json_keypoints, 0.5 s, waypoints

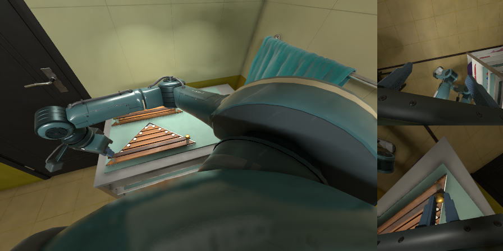R 463 -54 83, 9 -15 -98, 87 49 0, 17. L 302 435 237, 1 0 -100, 52 -85 0, 110. Base. Head -51 48. Camera 79 -61 502, 42 -52 -75, -78 -63 0
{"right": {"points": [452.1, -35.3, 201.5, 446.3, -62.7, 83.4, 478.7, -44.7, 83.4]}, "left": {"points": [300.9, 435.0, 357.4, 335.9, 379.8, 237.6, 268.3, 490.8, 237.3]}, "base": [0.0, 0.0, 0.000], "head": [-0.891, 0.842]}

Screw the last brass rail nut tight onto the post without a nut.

{"right": {"points": [452.0, -35.3, 192.8, 453.6, -58.3, 74.6, 471.1, -48.6, 74.7]}, "left": {"points": [300.8, 435.0, 357.5, 335.8, 379.8, 237.7, 268.2, 490.8, 237.3]}, "base": [0.0, 0.1, 0.000]}
